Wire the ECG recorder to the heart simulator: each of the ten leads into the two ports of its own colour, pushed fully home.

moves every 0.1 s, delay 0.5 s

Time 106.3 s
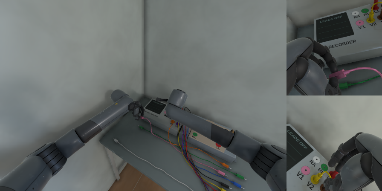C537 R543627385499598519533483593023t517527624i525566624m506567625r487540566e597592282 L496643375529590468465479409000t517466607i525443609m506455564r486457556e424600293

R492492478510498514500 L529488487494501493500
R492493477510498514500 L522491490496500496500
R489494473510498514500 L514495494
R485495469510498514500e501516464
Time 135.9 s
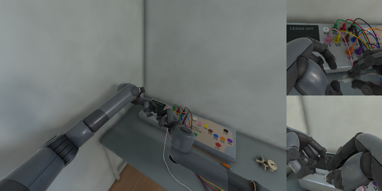C537 R522625362448568551549476584002t516538623i524557625m506558624r487542557e601609257 L512629369546572448459466416011t517473607i526435609m506456575r487460566e429597297

R512495529490499485500t505531485i499483493m500485492 L489494494512497513500
R511496527490500485500t505532484m500484492 L489494494512497513500
R511497526490500485500i499483493 L489495494512497513500
R511499527490499485500e483477530 L489495494513497513500
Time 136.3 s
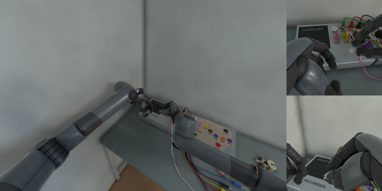C537 R529620375458580542545478587002t516539623i524557625m506558624r486543556e603599270 L504626367536585462467474409011t517473607i526435609m506456575r487460566e421597294

R511502530489499485500 L487494494513497513500
R511505532490499485500 L484494494512497512500
R512512535491499486500 L483494494508497510500e488494497
R514520537493500488500 L485495494505498506500e488494497
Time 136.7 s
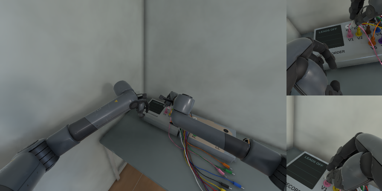C537 R535619386478593528539482590002t516539623i524557625m506558624r486543556e598590283 L499624365519596480476485404011t517473607i526435609m506456575r487460566e416596293

R513530533496500493500 L491496497503500503500
R511537525
R508535514
R504527505501500500500
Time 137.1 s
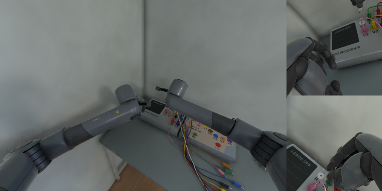C537 R541622400498599513534489593002t516539623i524557625m506558624r486543556e586582296 L492622363503600498482498402011t517473607i526435609m506456575r487460566e411594291

R501515501 L501500499
Rt504525488i499486494m500487493
Rt503522490i499487495m500489494
R499501499 L499500500
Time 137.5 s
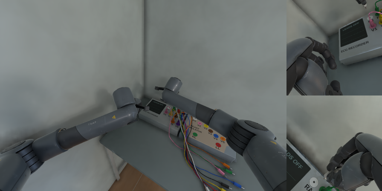C538 R545636410505600508533491594002t516539623i524557625m506558624r486543556e574582300 L489621362500600500482500402011t517473607i526435609m506456575r487460566e409593290

hold
R499505500
R499510501
R499511501
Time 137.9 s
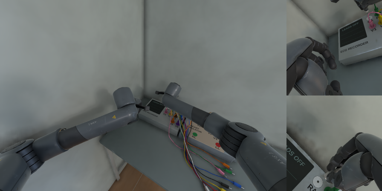C537 R546639411505600509533490594002t516539623i524557625m506558624r486543556e572584300 L489621362500600500482500402011t517473607i526435609m506456575r487460566e409593291

R500509500
R500507499
R500506500
R500505500
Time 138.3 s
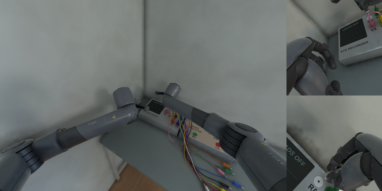C537 R545642411505599509533490594002t516539623i524557625m506558624r486543556e571585300 L489621362500600500482500402011t517473607i526435609m506456575r487460566e409593291

R500505500
R500507500
R500508500
R500510499t504526488i499486494m500487494
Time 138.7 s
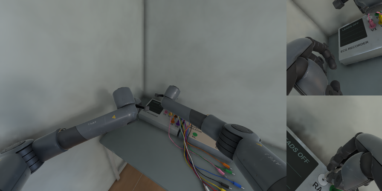C537 R545645411504600509533490594002t516539623i524557625m506558624r486543556e570586300 L489621362500600500482500402011t517473607i526435609m506456575r487460566e409593291

R500510500t504529486i499484493m500485493
R500513499t505532484i499482492m500484492
R500515499
R500517500
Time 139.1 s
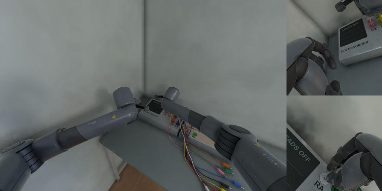C537 R545647411505599509533490594002t516539623i524557625m506558624r486543556e569587300 L489621362500600500482500402011t517473607i526435609m506456575r487460566e409593291

R500517500
R500518500
hold
hold
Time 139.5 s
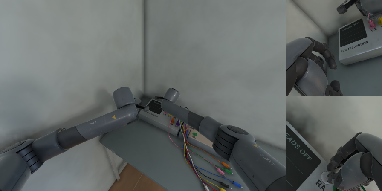C537 R545649412505599510533489594001t516539623i524557624m506558624r486543556e567588301 L489621362500600501482501402011t517473607i526435609m506456575r487460566e409593291

R501508500t502517494i499491497m500492497e504499500
R501501500t500501500i500500501m500499500e508496500 L501502504
R500499500t500499500i500501500m500501500
Rt500499500
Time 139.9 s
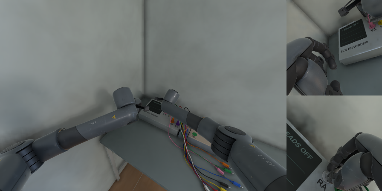C537 R546649413505599511533488594001t516539623i524556624m506558624r486543556e567588302 L489620363500600501482501402011t517473607i526435609m506456575r487460566e409594292

R500499499t500499499i500502499m500502499
R501496499t500498499i500503499m500503499
R501486498t500491500i501508500m500508500r500499504 L501500500
R501475493t501491501i501508500m500508500r500497506
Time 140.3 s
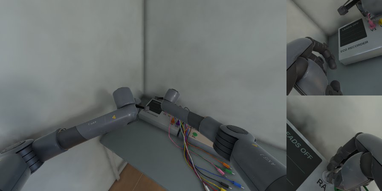C537 R546648411505599509533490594004t516537623i524557625m506559624r486543556e569586300 L489621362500600500482500402011t517473607i526435609m506456575r487460566e409593291

R501466482r500498507
R502463471i500501500m500500501r500499506
R502466462501499500500i500499500m500497500r500500504e543494483
R502472456m500497500r500500503e542495479
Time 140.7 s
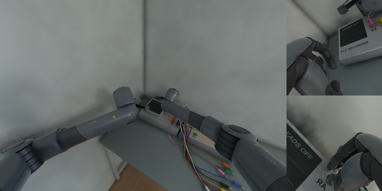C538 R546646410505599509533490594013t516534623i525563624m506564624r486543557e571586300 L489621362500600500482500402011t517473607i526435609m506456575r487460566e409593290

R502478452502498500500i500499500e539498475
R502482450503496499500e537498472
R501485449503496499500e535497470 L499500500
R501487448504496499500e531496470
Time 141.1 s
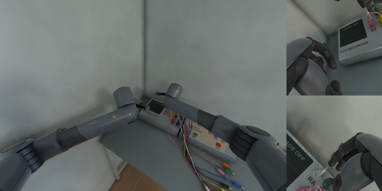C537 R546631400505599511533489594023t517528624i525567625m506568625r487540565e586584295 L490621362500600500482500402011t517473607i526435609m506456575r487460566e409593291

R501490447504496499500
R502492447503496499500
R503493447503496499500
R502494449502497499500e522489469
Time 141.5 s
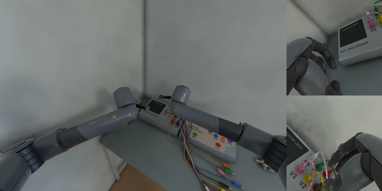C537 R547623379505599516528483594022t517527624i525566625m506566624r487540567e603583283 L489621362500600500482500402011t517473607i526435609m506456575r487460566e409593291

R501497458e516489477
R501499471500499500500
R501500486
hold
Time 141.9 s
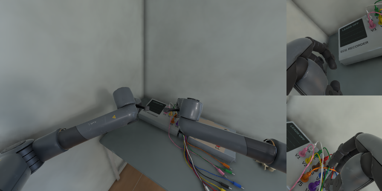C537 R548619356505597523523477595022t517527624i525566625m506566624r487540567e614581268 L489621362500600500482500402011t517473607i526435609m506456575r487460566e409593291

hold
hold
hold
Rt500496501i501506502m500497498
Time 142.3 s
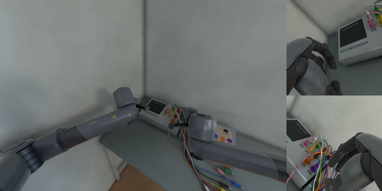C537 R549617343505597524521475595022t517527624i525566625m506566624r487540567e619577261 L489621362500600500482500402011t517473607i526435609m506456575r487460566e409593291

Rt500484502i502518503m500485487
Rt500470501i503530501m500480470
R500500499t500466497i503531497m500482462
Rt500475496m500494468
Rm500499482
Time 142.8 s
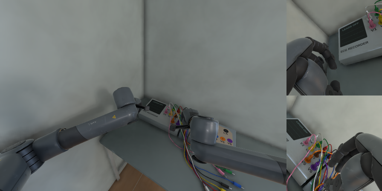C537 R549617343505597524521476595023t517527624i525567625m506566624r487540567e619577261 L489621362500600500482500402011t517473607i526435609m506456575r487460566e409593291

Rm500500493
Rm500499497
Rm500500498 Li500500501
Lt500503504i500496506m500500504
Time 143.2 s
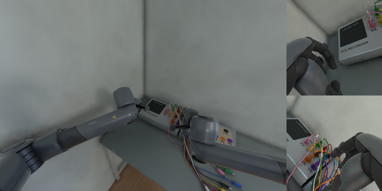C537 R549617343505597524521476595061t517494624i528600625m506544588r487540567e619577261 L489621362500600500482500402011t517473607i526435609m506456575r487460566e409593291

Lt499513512i501483514m500495522
Lt499526515i503469514m500473542
Lt500533510i503469508m500448543
Lt501526503i502478500m500445525
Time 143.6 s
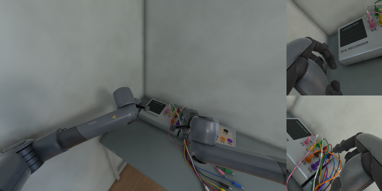C537 R549617343505597524521476595071t516487622i529605624m506544575r487540567e619577261 L489621362500600500482500402011t517473608i526435610m506456575r487460566e409593291

Lm500463506
Lt500506498m500483499
Lm500494499
B500500499
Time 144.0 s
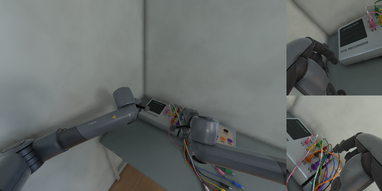C537 R549617343505597524521476595071t516487622i529605624m506544575r487540567e619577261 L489621362500600500482500402064t516498623i528403625m506431618r487460566e409593291

B500500494
B500500483
R500500500 B500500470
B500500458
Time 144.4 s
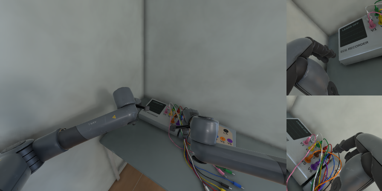C537 R549617343505597524521476595071t516487622i529605624m506544575r487540567e619577261 L489621362500600500482500402096t517512622i529397624m506393625r487460566e409593291

R502500500 L502500499 B500500449
R502500499500501500500 B500500441
R501500499 L501500500 B500500434
L501499500 B500500428
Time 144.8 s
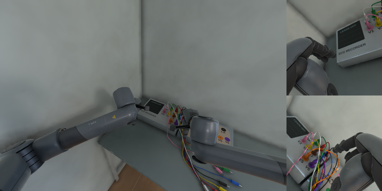C537 R549617343505597524521476595071t517487622i529605624m506544575r487540567e619577263 L489621362500600500482500402096t517513621i529397624m506393624r487460566e408593289

B499500423
B499500421
B500500421
B500500422
